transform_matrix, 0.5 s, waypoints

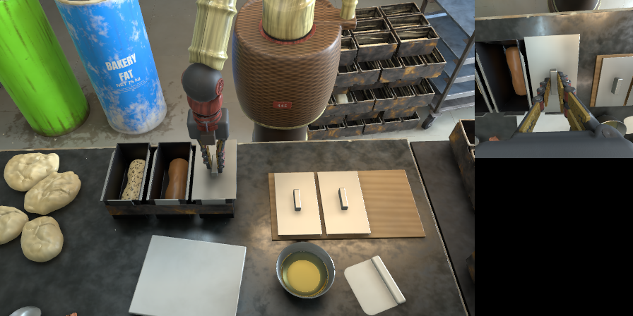R 542 -167 127, -1 0 -100, -10 99 0, 15. Camera 1139 -6 946, -60 -10 -80, -11 99 -4
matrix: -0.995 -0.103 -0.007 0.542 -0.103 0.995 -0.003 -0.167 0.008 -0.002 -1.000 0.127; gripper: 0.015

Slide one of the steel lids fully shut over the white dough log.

matrix: -0.995 -0.100 -0.004 0.546 -0.100 0.995 0.002 -0.166 0.004 0.003 -1.000 0.127; gripper: 0.026
